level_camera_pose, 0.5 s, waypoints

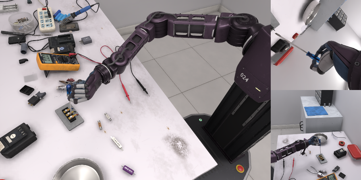R -183 507 390, -98 3 -19, 19 -2 -98, 4, tips 15 27 90, 16 48 92, 6 38 53, -9 36 47, -18 33 45. Camera 1437, 5 77 63, 100 -7 0
R454627347402503481519498402004t500500500i500500500m500500500r500500500l500500500

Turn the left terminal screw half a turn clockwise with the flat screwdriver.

R454630348409503458542499409000t501508497i501491495m500500501l501500500
